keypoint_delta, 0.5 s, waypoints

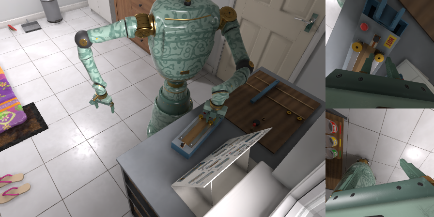R -354 1116 1016, 0 100 0, -94 0 34, 110. L 291 915 760, 0 100 0, 91 0 -41, 35. Base. Camera 1798, 2 73 68, 100 -3 0

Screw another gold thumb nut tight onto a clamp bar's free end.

R501500500500499502498499498 L580470520504500512496500488 B500500501
